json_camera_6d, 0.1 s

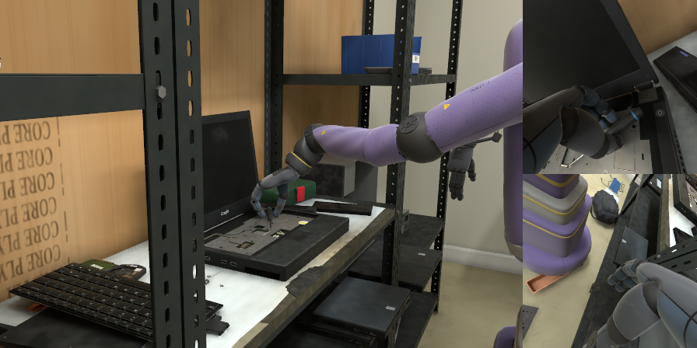R 603 37 1458, 27 86 44, -68 49 -54, 83, tips 17 -11 104, 26 92 107, 7 92 107. L 25 89 1165, -3 98 19, 100 2 6, 19, tips 18 -31 106, 26 -65 106, 7 -65 106. Camera 1100, 0 -98 -20
{"right": {"position": [0.603, 0.037, 1.458], "rotation": [0.683, 0.158, -0.713, -0.680, 0.493, -0.542], "gripper": 0.083, "thumb": [0.017, -0.011, 0.104], "index": [0.026, 0.092, 0.107], "middle": [0.007, 0.092, 0.107]}, "left": {"position": [0.025, 0.089, 1.165], "rotation": [-0.059, -0.195, 0.979, 0.998, 0.015, 0.064], "gripper": 0.019, "thumb": [0.018, -0.031, 0.106], "index": [0.026, -0.065, 0.106], "middle": [0.007, -0.065, 0.106]}}

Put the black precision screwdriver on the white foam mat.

{"right": {"position": [0.603, 0.037, 1.459], "rotation": [0.683, 0.158, -0.713, -0.680, 0.494, -0.542], "gripper": 0.083, "thumb": [0.017, -0.011, 0.104], "index": [0.026, 0.092, 0.107], "middle": [0.007, 0.092, 0.107]}, "left": {"position": [0.028, 0.089, 1.164], "rotation": [-0.060, -0.190, 0.980, 0.998, 0.010, 0.063], "gripper": 0.020, "thumb": [0.016, -0.031, 0.106], "index": [0.026, -0.065, 0.107], "middle": [0.007, -0.065, 0.107]}}
